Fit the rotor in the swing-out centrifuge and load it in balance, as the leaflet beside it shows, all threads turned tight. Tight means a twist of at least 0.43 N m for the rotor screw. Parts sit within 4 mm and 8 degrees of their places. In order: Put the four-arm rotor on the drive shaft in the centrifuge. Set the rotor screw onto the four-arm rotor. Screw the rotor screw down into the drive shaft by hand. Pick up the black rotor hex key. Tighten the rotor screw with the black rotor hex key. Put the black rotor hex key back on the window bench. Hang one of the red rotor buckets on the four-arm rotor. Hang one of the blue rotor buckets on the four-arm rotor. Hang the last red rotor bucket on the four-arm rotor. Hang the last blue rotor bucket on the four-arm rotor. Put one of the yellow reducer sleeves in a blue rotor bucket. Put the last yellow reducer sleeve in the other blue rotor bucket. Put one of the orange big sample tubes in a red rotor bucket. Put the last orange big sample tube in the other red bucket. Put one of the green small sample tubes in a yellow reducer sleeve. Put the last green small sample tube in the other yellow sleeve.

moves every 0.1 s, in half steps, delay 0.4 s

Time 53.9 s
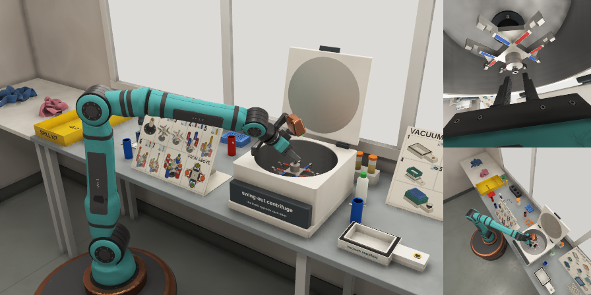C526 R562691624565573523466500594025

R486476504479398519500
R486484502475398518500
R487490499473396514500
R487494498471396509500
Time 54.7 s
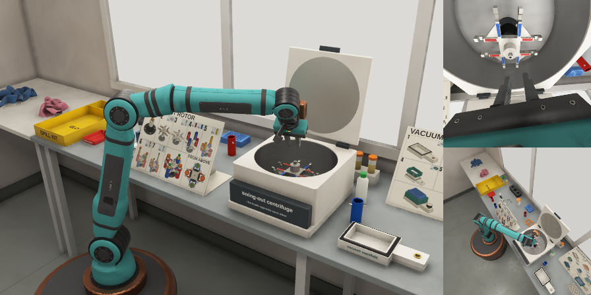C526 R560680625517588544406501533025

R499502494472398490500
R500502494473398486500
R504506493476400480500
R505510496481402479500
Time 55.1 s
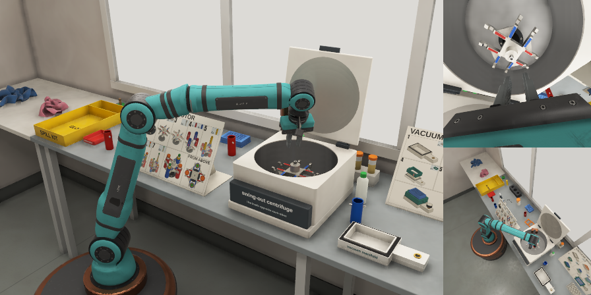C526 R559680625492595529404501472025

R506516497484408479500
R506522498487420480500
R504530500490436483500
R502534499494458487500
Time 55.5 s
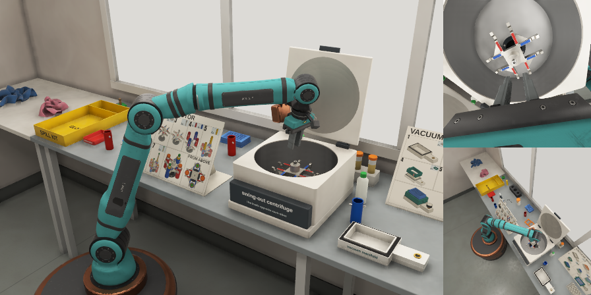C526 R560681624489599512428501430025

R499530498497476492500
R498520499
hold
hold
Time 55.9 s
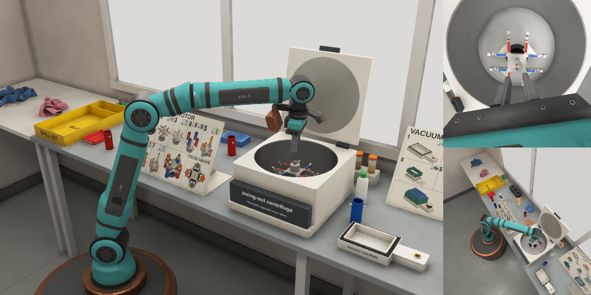C526 R561685623498600501469500405025

hold
R498514500
R500530500
R500542500
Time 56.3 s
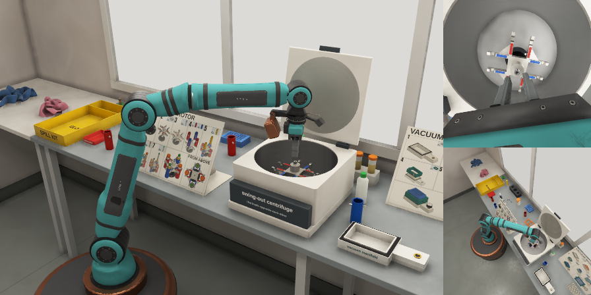C526 R561689623500600500476500403025

R498540499
R498528499
hold
hold
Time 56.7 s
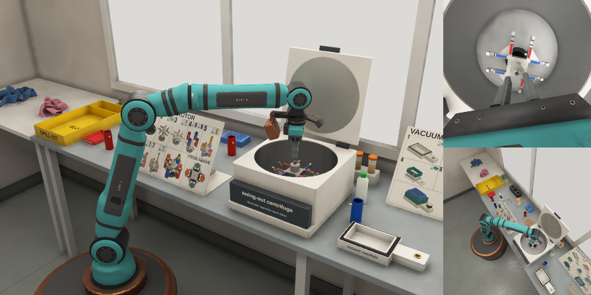C526 R562692623500600500476500403025

hold
R496496501
hold
R496496501500500500476
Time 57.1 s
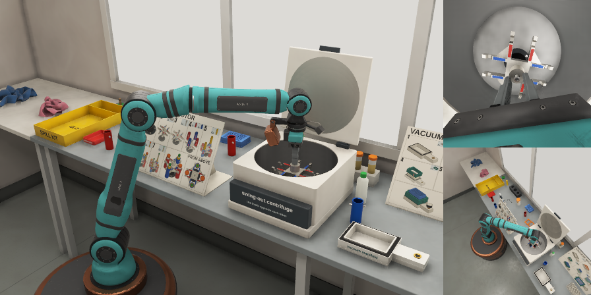C526 R562696623500600500476500403025

hold
hold
hold
R498498500500506500500
R498498500500544500500
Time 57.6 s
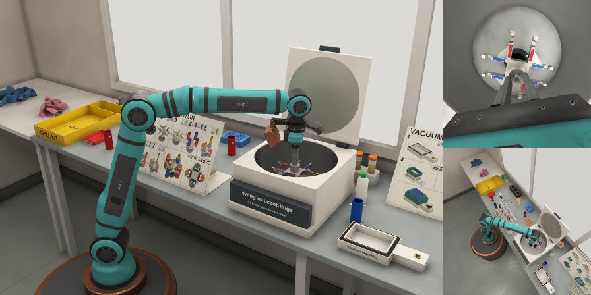C526 R562696623500600500476500403015

R498498500500590500500
R498498501500626500500
R498498501500644500500
R497498499500650500500
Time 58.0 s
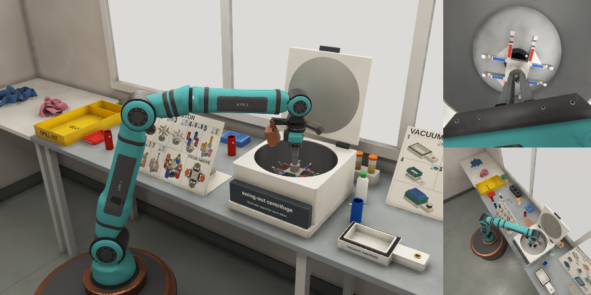C526 R562696623500600500471500404012

R497498500500654500500
R497498501500654500500
R498498499500654500500
R498498500500654500500
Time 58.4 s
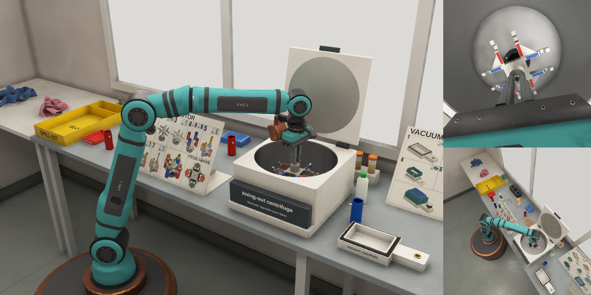C526 R562696623500600500416500446012

R496498500500654500500
R496498499498654501500
R497498499498654501500
R497498500498654501500
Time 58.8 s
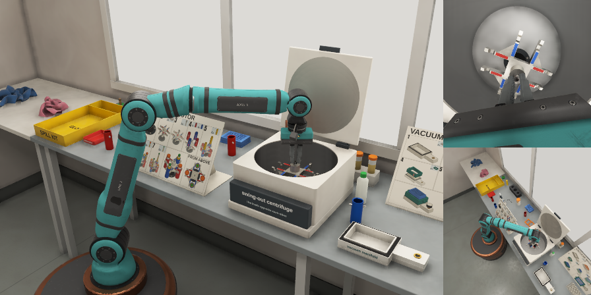C526 R562696623500600500401500515012

R497498500500654500500
R496498500500654500500
R496498501500654500500
R496498500500654500500
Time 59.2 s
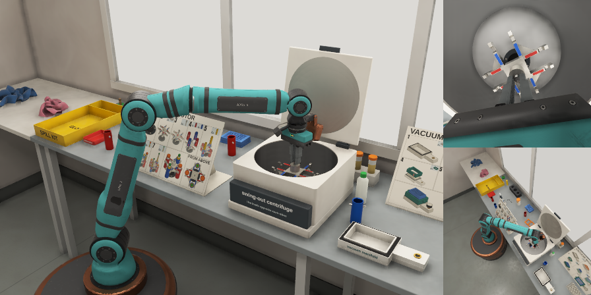C526 R562696623500600500445500583012

R496498501498654500500
R496498501498656501500
R496498500498656501500
R496498501500654500500
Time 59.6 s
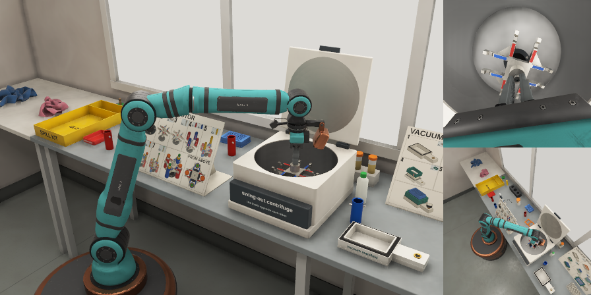C526 R562697623500600501524499597012

R497498501500654500500
R497498501500654500500
R498498502500654500500
R496498502500654500500
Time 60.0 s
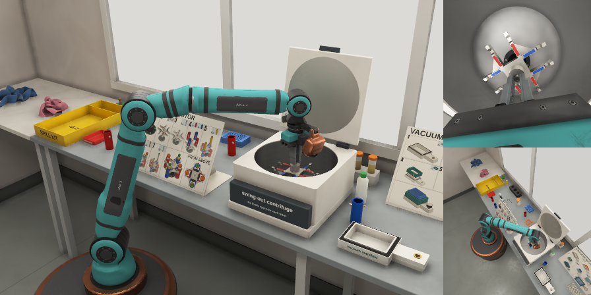C526 R562697623500600500592500538012

R496498501500654500500
R498498501501654502500
R498498501501646502500
R497498500500608500500
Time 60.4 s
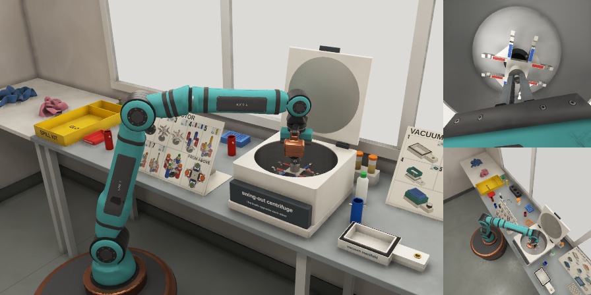C526 R562697623500600499591499458012

R497498501500564500500
hold
hold
hold
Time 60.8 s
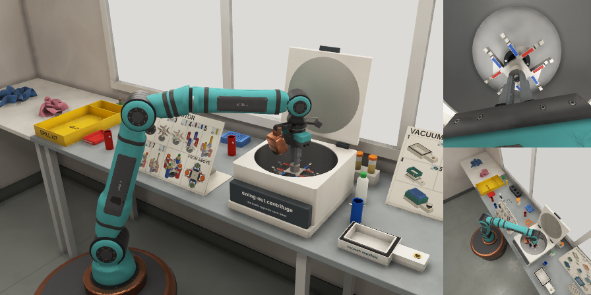C526 R562697623500600499536500407012

hold
R498498501500500498510
hold
hold
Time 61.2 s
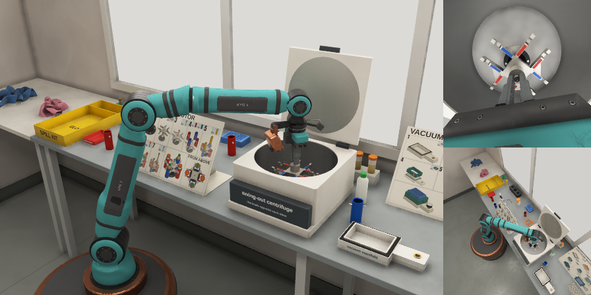C526 R562697623500600499524500403012

R498496500500500500500
R498496500500492500500
R498496500500454500500
R496496499500410500500
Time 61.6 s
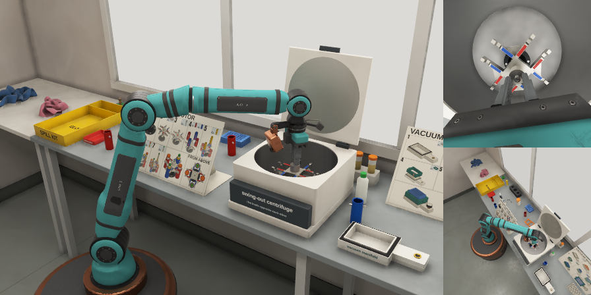C526 R562697623500600500524500403022

R496496499500374500500
R496496500500356500500
R497498501500348500500
R497498500500346500500
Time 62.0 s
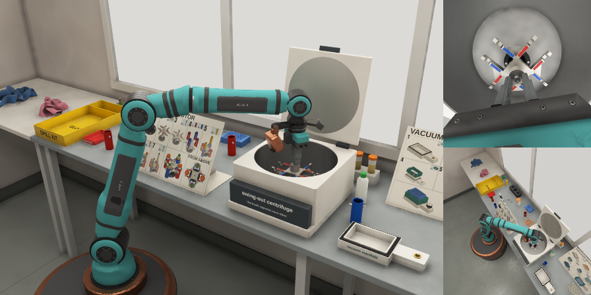C526 R562697623500600500542500409022

R498498501500346500500
R498496501500346500500
R498496500500346500500
R496496500500344498500
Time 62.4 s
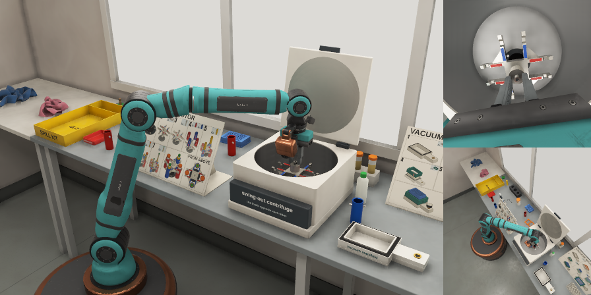C526 R562697623500600500590500456022

R496496499501344498500
R496496500501344498500
R497496500500346500500
R498498501500346500500
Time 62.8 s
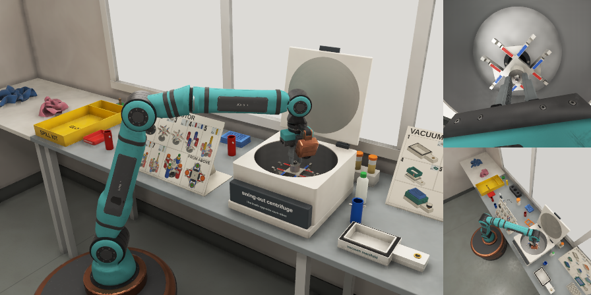C526 R562697623500600500589501546022

R498498501500346500500
R498498501502346499500
R496496500502346500500
R496496499502344500500
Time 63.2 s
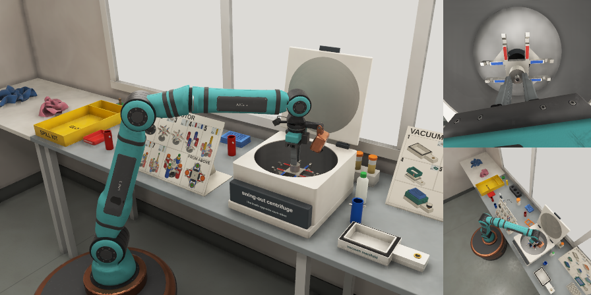C526 R562697623500600500526500597022

R496496499500344500500
R498496499500344500500
R497498500500346500500
R497498499500346500500
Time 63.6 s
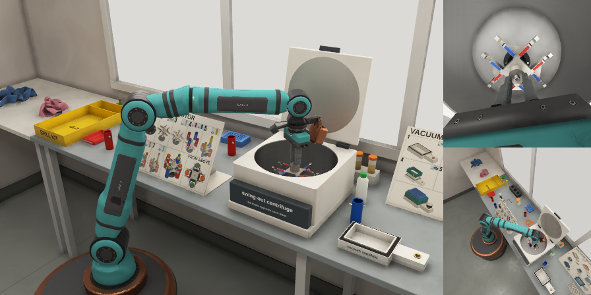C526 R562697623500600500455500589022

R498498501500346500500
R498496500500346500500
R498496500500344500500
R496496499500344500500
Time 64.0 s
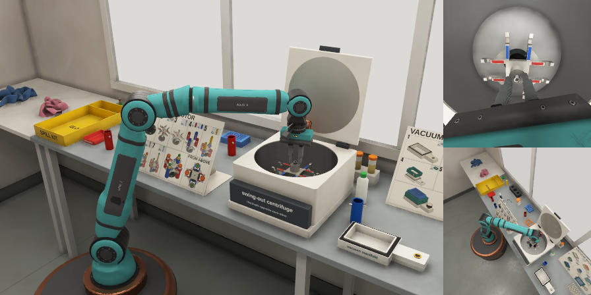C526 R562697623500600500401500517022

R496496500500344500500
R497498500500354500500
R498498501500392500500
R498498501500436500500
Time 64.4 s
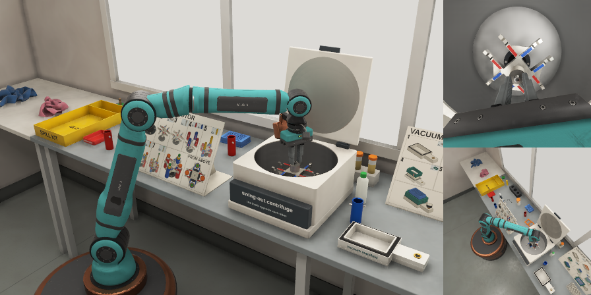C526 R562697623500600500415500447022

hold
hold
hold
hold
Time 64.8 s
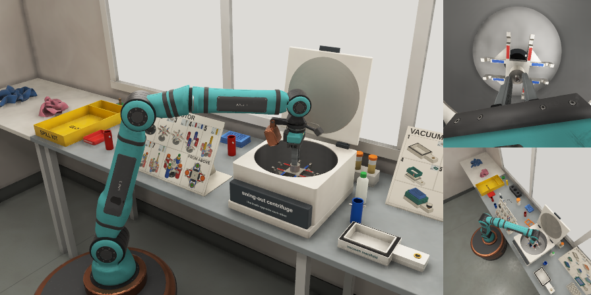C526 R562697623500600500475500403022

R498496500500500500478
hold
hold
hold
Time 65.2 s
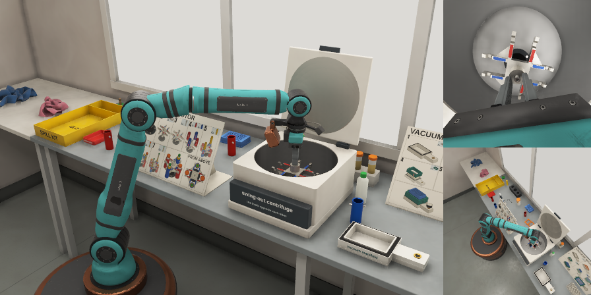C526 R562697623500600500479500402022

R496498501500508500500
R496498501500546500500
R496498501500592500500
R498498501500628500500
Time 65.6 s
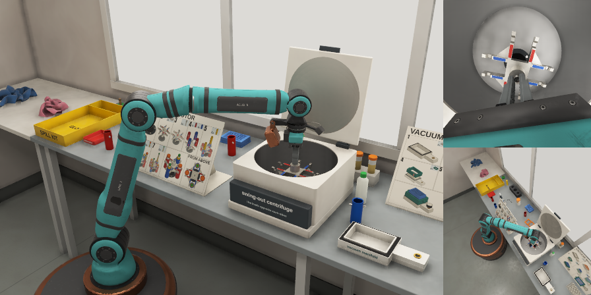C526 R562697623500600500479500402011

R498498501500646500500
R497498499500652500500
R497498500500654500500
R497498501501654498500
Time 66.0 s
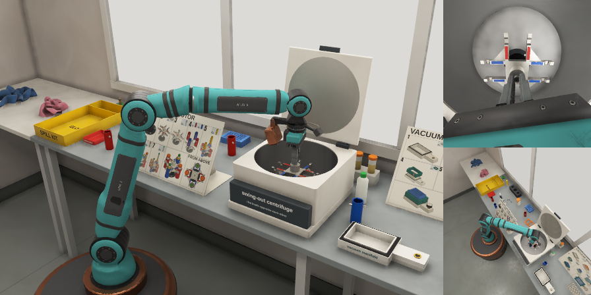C526 R562697623500600500453500412011

R497498501501654498500
R498498500500654500500
R498498500500654500500
R498498500500654500500
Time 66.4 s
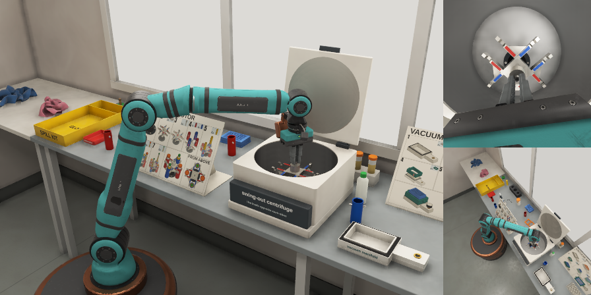C526 R562697623499600500401499483011

R498498501499656498500
R497498500499656498500
R497498500498656499500
R498498499500654500500
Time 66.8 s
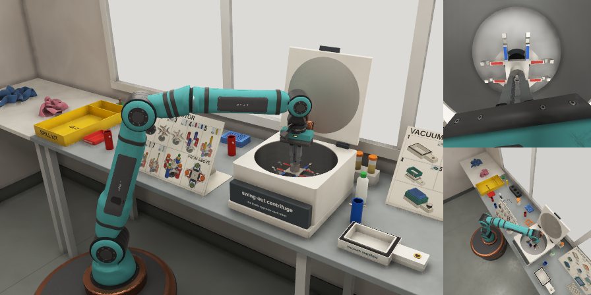C526 R562697623499600500421499561011

R498498499500654500500
R498498500500654500500
R498498500498656500500
R497498499498656501500
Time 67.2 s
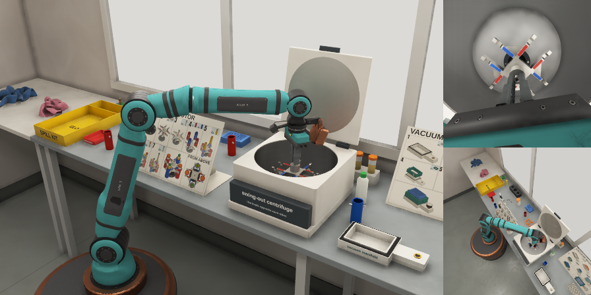C526 R562697623500600500493500600011

R497498499498656501500
R497498500500654500500
R497498501500654500500
R497498501500654500500
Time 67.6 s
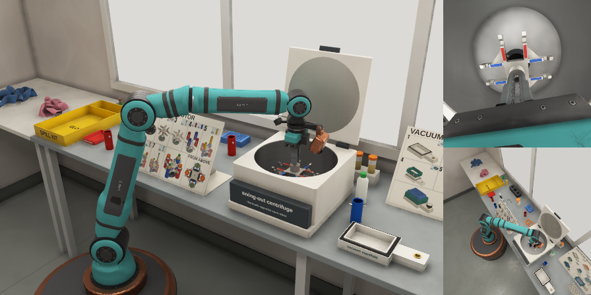C526 R562697623500600500561500579011

R498498500500656500500
R496498500500656500500
R496498501500656500500
R497498499500654500500
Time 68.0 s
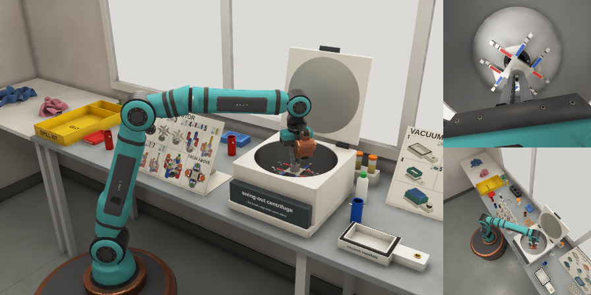C526 R562697623500600500600500498011

R497498500501646502500
R497498500502608501500
R497498501500564500500
hold
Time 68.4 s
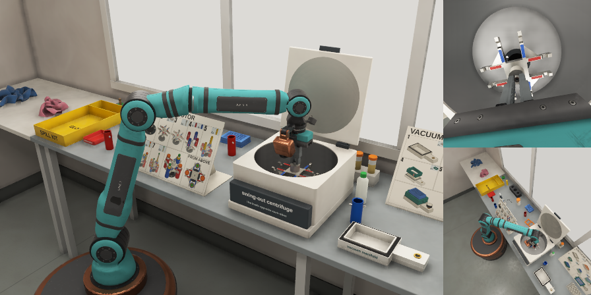C526 R562697623500600500566499425011

hold
hold
hold
R496498499500500500511
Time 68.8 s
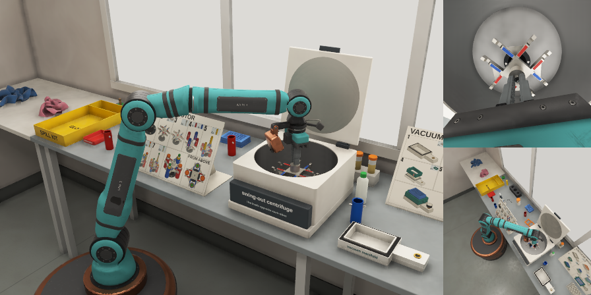C526 R562697623500600500526500403011

hold
hold
hold
R498496501500492500500
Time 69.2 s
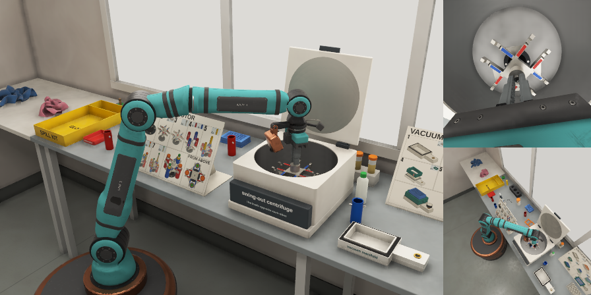C526 R562697623500600500524500403019

R498496501500454500500
R498496501500410500500
R498498499500374500500
R498498499500356500500
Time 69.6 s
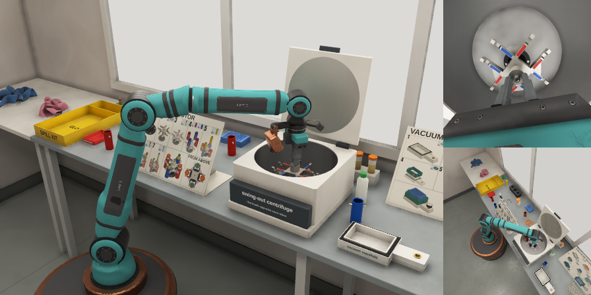C526 R562697623500600500524500403022

R497498501500348500500
R497496500500346500500
R496496500500344500500
R497496499500346500500
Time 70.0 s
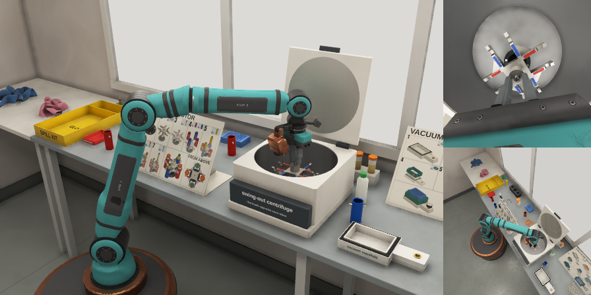C526 R562697623500600500572500430022

R498496500502346498500
R498496500502346498500
R496496501501344498500
R496498500501344498500
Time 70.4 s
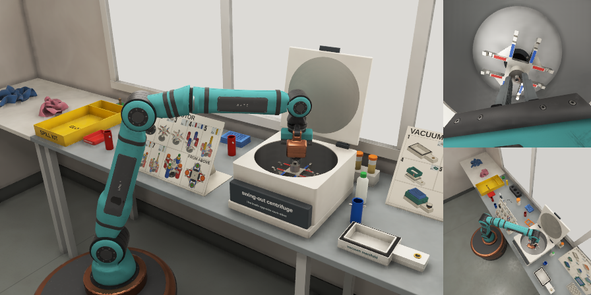C526 R562697623500600500600500496022

R497498500500344500500
R497498500500346500500
R497496499500346500500
R498496501502346499500
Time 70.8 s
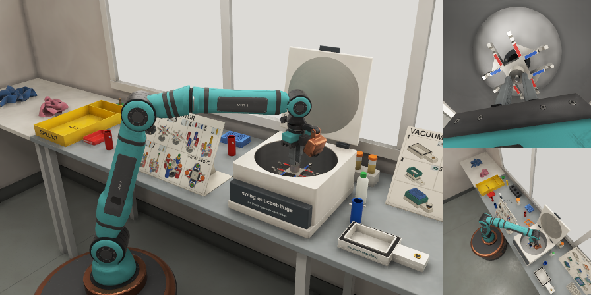C526 R562697623500600500563500578022

R496496500502344498500
R498498500500344498500
R496496499501344498500
R497496501500346500500
